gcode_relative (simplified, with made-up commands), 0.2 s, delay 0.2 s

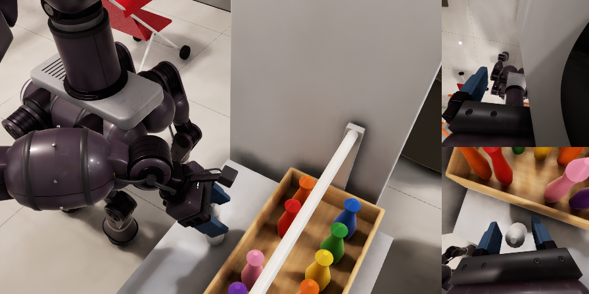R 685 -306 83, 54 29 -79, 48 -88 1, 56. L 523 86 298, 0 0 -100, 0 -100 0, 94. Camera 927 -657 731, -37 56 -74, 84 54 -1

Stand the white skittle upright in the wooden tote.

T1 G91 G1 X0.0 Y0.0 Z0.0 A0.0 B0.0 C0.0 S24.2
